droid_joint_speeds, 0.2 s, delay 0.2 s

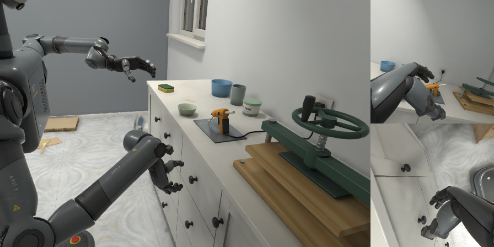R joints 9 39 -15 118 -147 79 -4, 547 -150 163, 82 44 -37, -21 -36 -91, 60, tips 17 9 124, 27 84 125, 6 85 125, -16 85 121. L joints -36 94 46 137 -122 18 -75, 474 147 452, 42 -80 -43, -90 -30 -31, 80, tips 17 1 124, 28 -95 125, 6 -95 125, -17 -95 121. Torso joints 496. Camera 299 -843 689, 32 86 -40, 94 -32 6

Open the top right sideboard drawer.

[-0.22, -0.35, -0.05, -0.20, -0.22, -0.62, 0.35, 0.38, 0.000, 0.000, 0.000, 0.000, 0.000, 0.000, 0.000, 0.000, 0.000, 0.000, 0.000, 0.000, 0.51, -0.02, -0.63, -0.05, -0.61, -0.23, 0.26, 0.17, 0.000, 0.000, 0.000, 0.000, 0.000, 0.000, 0.000, 0.000, 0.000, 0.000, 0.000, 0.000, 0.000]
